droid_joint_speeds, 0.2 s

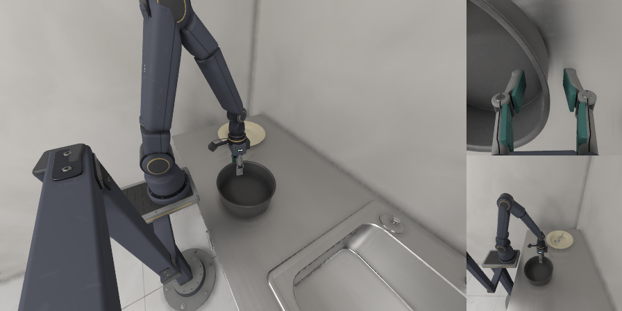R joints 3 14 10 139 -14 29 29, 371 10 47, -2 -8 -100, 17 98 -8, 45. Camera 149 -385 505, 35 67 -65, 89 -46 0

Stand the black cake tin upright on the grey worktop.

[0.05, -0.16, 0.05, -0.04, 0.11, 0.19, -0.11, 0.53]
